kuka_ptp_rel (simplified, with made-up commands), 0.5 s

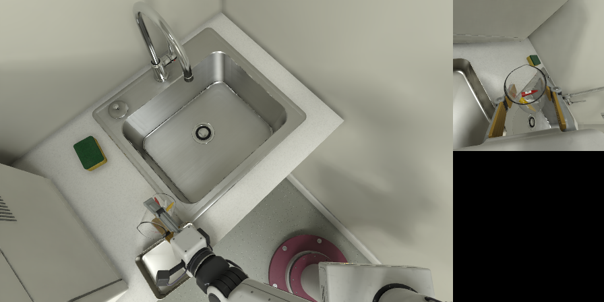R joints -80 33 105 52 -31 78, 261 691 113, 54 72 -42, 55 8 83, 66. Camera 218 506 834, 30 1 -95, 4 -100 1

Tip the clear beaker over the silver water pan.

PTP_REL {A1 -1.47, A2 -1.31, A3 8.46, A4 -11.58, A5 -9.93, A6 -6.96}
GRIP(60.6)
